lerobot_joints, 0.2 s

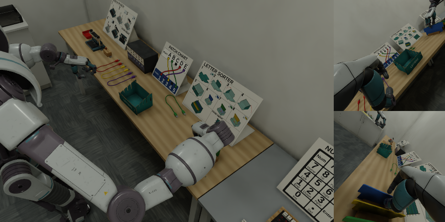R joints 32 44 -14 81 85 -77 -76, 659 -406 110, 14 6 -99, 25 96 9, 7, tips 22 38 153, 24 77 155, 9 54 93. L joints -24 51 13 130 50 -37 -2, 450 347 162, 28 -12 -95, -87 39 -31, 16, tips 24 -32 133, 25 -84 135, 9 -54 93. Torso joints 557. Base. Camera 77 -884 1052, 44 56 -70, 79 -62 0
{"right_j1.pos": 31.5, "right_j2.pos": 44.2, "right_j3.pos": -14.0, "right_j4.pos": 81.2, "right_j5.pos": 84.9, "right_j6.pos": -77.1, "right_j7.pos": -76.4, "right_grip.pos": 6, "right_thumb_x.pos": 21.7, "right_thumb_y.pos": 38.1, "right_thumb_z.pos": 153.0, "right_index_x.pos": 24.1, "right_index_y.pos": 76.7, "right_index_z.pos": 154.6, "right_middle_x.pos": 8.6, "right_middle_y.pos": 54.1, "right_middle_z.pos": 92.9, "left_j1.pos": -24.2, "left_j2.pos": 50.9, "left_j3.pos": 13.0, "left_j4.pos": 130.2, "left_j5.pos": 50.4, "left_j6.pos": -37.4, "left_j7.pos": -1.8, "left_grip.pos": 14, "left_thumb_x.pos": 23.7, "left_thumb_y.pos": -32.4, "left_thumb_z.pos": 133.4, "left_index_x.pos": 25.4, "left_index_y.pos": -83.8, "left_index_z.pos": 135.3, "left_middle_x.pos": 8.5, "left_middle_y.pos": -54.2, "left_middle_z.pos": 92.8, "t1.pos": 557.4, "forward.pos": 0.0, "left.pos": 0.0, "turn_left.pos": 0.0}

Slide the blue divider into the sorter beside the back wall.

{"right_j1.pos": 31.5, "right_j2.pos": 44.2, "right_j3.pos": -14.0, "right_j4.pos": 81.3, "right_j5.pos": 84.9, "right_j6.pos": -77.1, "right_j7.pos": -76.4, "right_grip.pos": 2, "right_thumb_x.pos": 21.6, "right_thumb_y.pos": 41.7, "right_thumb_z.pos": 153.0, "right_index_x.pos": 24.0, "right_index_y.pos": 72.7, "right_index_z.pos": 154.6, "right_middle_x.pos": 8.5, "right_middle_y.pos": 54.6, "right_middle_z.pos": 93.0, "left_j1.pos": -24.2, "left_j2.pos": 50.9, "left_j3.pos": 13.0, "left_j4.pos": 130.2, "left_j5.pos": 50.5, "left_j6.pos": -37.4, "left_j7.pos": -1.8, "left_grip.pos": 14, "left_thumb_x.pos": 23.7, "left_thumb_y.pos": -31.9, "left_thumb_z.pos": 134.0, "left_index_x.pos": 25.1, "left_index_y.pos": -83.9, "left_index_z.pos": 135.4, "left_middle_x.pos": 8.6, "left_middle_y.pos": -54.2, "left_middle_z.pos": 92.9, "t1.pos": 557.4, "forward.pos": 0.0, "left.pos": 0.0, "turn_left.pos": 0.0}
